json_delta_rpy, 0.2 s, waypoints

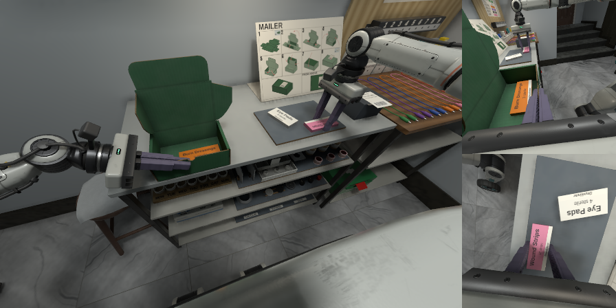R 505 -501 22, 0 0 -100, 100 2 0, 48. L 440 13 54, -2 -89 -45, -100 2 0, 3. Base. Head -18 49. Camera 144 -24 407, 62 -20 -76, -31 -95 0

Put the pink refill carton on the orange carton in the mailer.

{"right": {"position": {"x": -4.5, "y": 7.2, "z": 34.0}, "grip": 0.30}, "left": {"position": {"x": 0.2, "y": -0.1, "z": 0.2}, "rotation": {"roll": 0.0, "pitch": -0.1, "yaw": 0.0}, "grip": 0.00}}
